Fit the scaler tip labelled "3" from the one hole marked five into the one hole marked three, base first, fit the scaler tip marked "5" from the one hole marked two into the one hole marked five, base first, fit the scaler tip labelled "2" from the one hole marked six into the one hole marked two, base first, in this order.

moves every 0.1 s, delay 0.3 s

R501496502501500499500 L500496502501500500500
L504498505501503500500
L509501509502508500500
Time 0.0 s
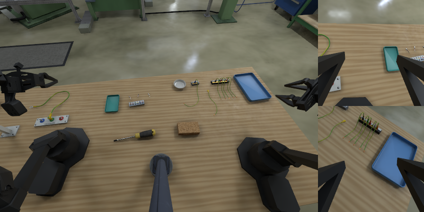C557 R635616347463570561566474570066 L388601344519579559598478498066

L517505516502514500500
L525511521502520499500
L531516524502523499500
L536519523502525499500
L538520523503525499500
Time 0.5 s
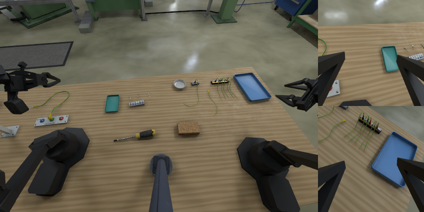C557 R635616347463570561566474570066 L390603347523578558597479490066

L541521522503525499500
L543523521504525499500
L545525518504525500500
L548526515504525500500
L551526513504525500500
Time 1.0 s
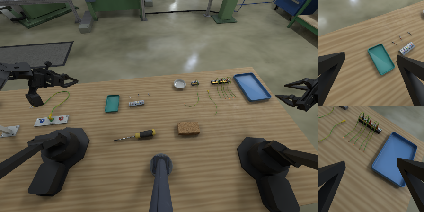C557 R635616347463570561566474570066 L404611356542577548588479457066

L554527511504524501500
L557529509504524501500
L559530507505524502500
L560529506506524502500
L562528504508524502500
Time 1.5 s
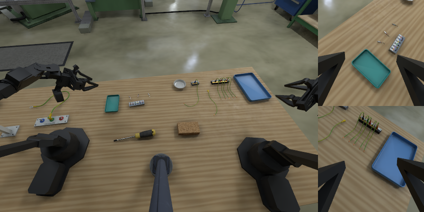C557 R635616347463570561566474570066 L423622362555576535567483428066

L565528502509523502500
L564527500509521502500
L559525498508519501500
L550519498507515501500
L541514499506512500500
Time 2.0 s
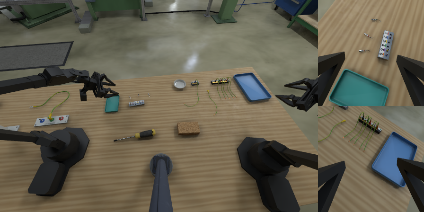C557 R635616347463570561566473570066 L446637362561577520540492409066

L530507500505508500500
L520501502
hold
hold
L505495503503501498487
